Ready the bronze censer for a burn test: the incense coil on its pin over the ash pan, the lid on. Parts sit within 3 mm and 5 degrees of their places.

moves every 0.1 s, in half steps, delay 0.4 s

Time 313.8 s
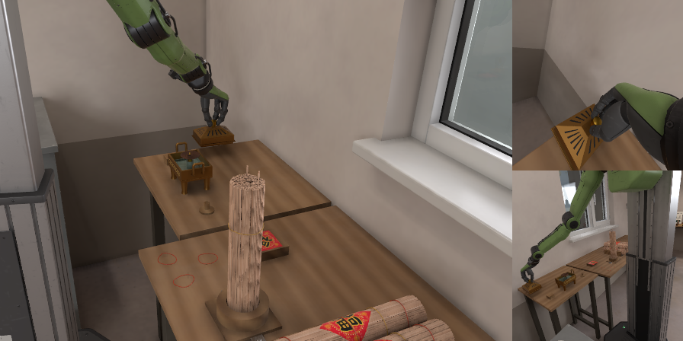C526 R473645624500600500564500577011t515534624i524560625m505560625r490542556e441556546

R494438467498532504500t501519494i498490497r500501499
R488446456498534504500
R488460447498534504500
R485472442497534503500
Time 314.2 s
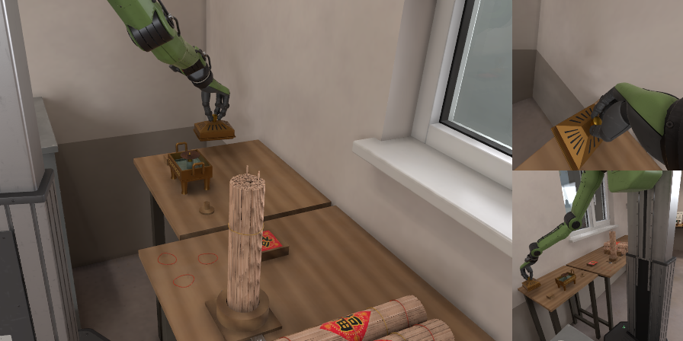C526 R473639624499600500571501571011t515534624i524560625m505560625r490542556e444557541

R485480442497534503500
R487484444497536503500
R487490444497536503500
R487494444497534501500
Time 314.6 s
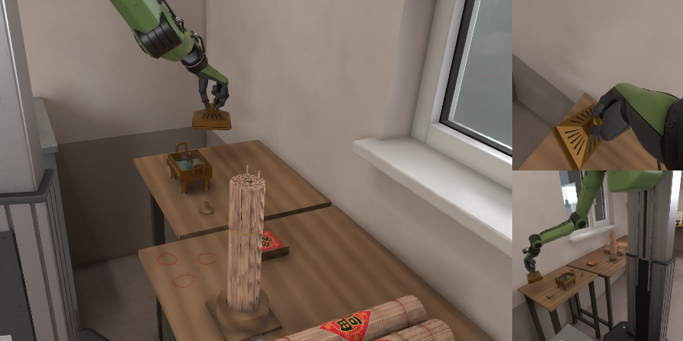C526 R472628614496600499586504551011t515534624i524561625m505561625r490543555e450558530

R486496446497534501500
R485496448497536501500
R485496448496536498500
R485496448496534498500
